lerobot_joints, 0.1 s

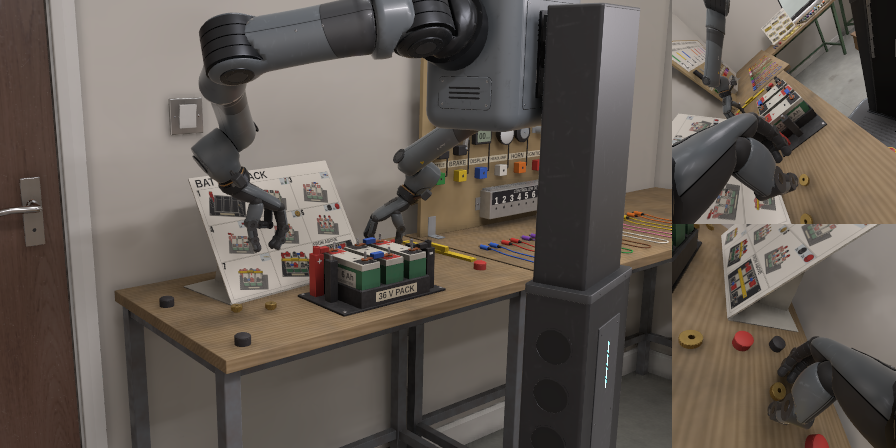R joints 37 54 -64 51 125 -32 -68, 574 -415 27, 0 -1 -100, 78 62 -1, 38, tips 17 19 124, 26 74 125, 6 74 124, -15 75 121. L joints 64 60 -87 96 121 -48 -79, 490 146 156, 0 0 -100, 27 96 0, 25, tips 16 -26 124, 25 -68 124, 6 -67 124, -13 -40 67. Torso joints 837. Base. Camera -563 1270 538, 60 -77 -22, -79 -61 0
{"right_j1.pos": 37.4, "right_j2.pos": 54.3, "right_j3.pos": -64.4, "right_j4.pos": 51.5, "right_j5.pos": 124.8, "right_j6.pos": -32.3, "right_j7.pos": -68.4, "right_grip.pos": 40, "right_thumb_x.pos": 16.8, "right_thumb_y.pos": 19.2, "right_thumb_z.pos": 123.5, "right_index_x.pos": 26.0, "right_index_y.pos": 74.0, "right_index_z.pos": 124.6, "right_middle_x.pos": 5.6, "right_middle_y.pos": 74.2, "right_middle_z.pos": 124.4, "right_ring_x.pos": -15.1, "right_ring_y.pos": 74.6, "right_ring_z.pos": 121.3, "left_j1.pos": 63.7, "left_j2.pos": 59.9, "left_j3.pos": -87.3, "left_j4.pos": 95.8, "left_j5.pos": 121.2, "left_j6.pos": -47.7, "left_j7.pos": -78.8, "left_grip.pos": 26, "left_thumb_x.pos": 16.4, "left_thumb_y.pos": -25.5, "left_thumb_z.pos": 123.8, "left_index_x.pos": 25.4, "left_index_y.pos": -67.5, "left_index_z.pos": 124.3, "left_middle_x.pos": 5.6, "left_middle_y.pos": -67.2, "left_middle_z.pos": 124.4, "left_ring_x.pos": -13.1, "left_ring_y.pos": -40.3, "left_ring_z.pos": 66.7, "t1.pos": 837.0, "forward.pos": 0.0, "left.pos": 0.0, "turn_left.pos": 0.0}

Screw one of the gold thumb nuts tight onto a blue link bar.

{"right_j1.pos": 36.8, "right_j2.pos": 51.8, "right_j3.pos": -62.7, "right_j4.pos": 47.8, "right_j5.pos": 124.7, "right_j6.pos": -33.1, "right_j7.pos": -70.8, "right_grip.pos": 40, "right_thumb_x.pos": 16.9, "right_thumb_y.pos": 19.5, "right_thumb_z.pos": 124.0, "right_index_x.pos": 25.9, "right_index_y.pos": 73.9, "right_index_z.pos": 125.1, "right_middle_x.pos": 5.6, "right_middle_y.pos": 74.3, "right_middle_z.pos": 124.3, "right_ring_x.pos": -15.5, "right_ring_y.pos": 74.4, "right_ring_z.pos": 121.3, "left_j1.pos": 63.7, "left_j2.pos": 59.9, "left_j3.pos": -87.3, "left_j4.pos": 95.9, "left_j5.pos": 121.2, "left_j6.pos": -47.6, "left_j7.pos": -78.8, "left_grip.pos": 26, "left_thumb_x.pos": 17.1, "left_thumb_y.pos": -25.0, "left_thumb_z.pos": 123.5, "left_index_x.pos": 25.7, "left_index_y.pos": -67.6, "left_index_z.pos": 124.3, "left_middle_x.pos": 5.6, "left_middle_y.pos": -67.1, "left_middle_z.pos": 124.4, "left_ring_x.pos": -13.1, "left_ring_y.pos": -40.3, "left_ring_z.pos": 66.8, "t1.pos": 837.1, "forward.pos": -0.1, "left.pos": 0.0, "turn_left.pos": 0.0}
